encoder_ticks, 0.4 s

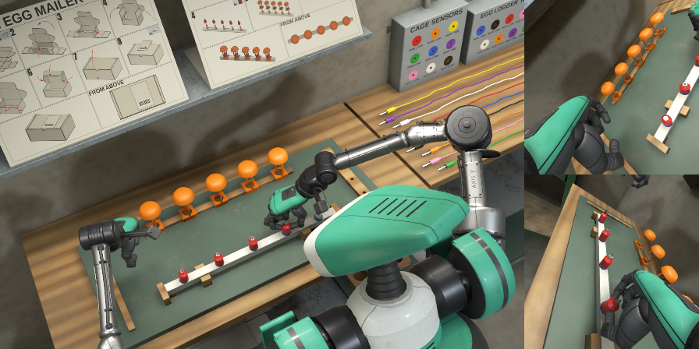R joints 149 31 -126 112 120 -31 1, 503 18 64, -1 2 -100, 46 89 1, 8, tips 17 30 107, 18 62 108, 6 45 63, -10 42 56, -22 41 51. L joints 151 83 -108 99 104 -77 -8, 535 388 181, 0 1 -100, -90 44 1, 17, tips 17 -25 106, 17 -70 108, 6 -44 74, -10 -40 66, -21 -39 59. Torso joints 111. Base. Camera -424 447 1306, 65 -27 -71, -46 -88 -9
3742,2400,614,3318,3408,1696,2060,8,17,30,107,18,62,108,6,45,63,-10,42,56,-22,41,51,3762,2994,821,3178,3234,1176,1952,17,17,-25,106,17,-70,108,6,-44,74,-10,-40,66,-21,-39,59,111,0,0,2048

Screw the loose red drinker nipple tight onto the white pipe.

3986,2176,431,3400,3248,1842,2689,0,18,38,102,20,51,102,6,45,63,-10,43,56,-21,41,51,3762,2996,821,3177,3234,1176,1951,17,17,-25,106,17,-70,108,6,-44,74,-10,-41,65,-21,-39,59,111,0,0,2048
